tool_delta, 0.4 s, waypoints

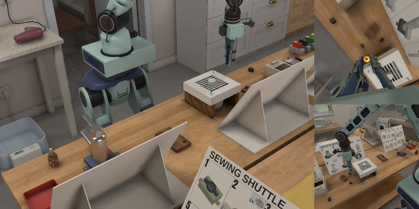R 278 770 1530, 0 100 0, 31 0 -95, 21. Base. Camera 921, -3 54 84, 100 5 0

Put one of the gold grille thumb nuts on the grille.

R453494493500500467479
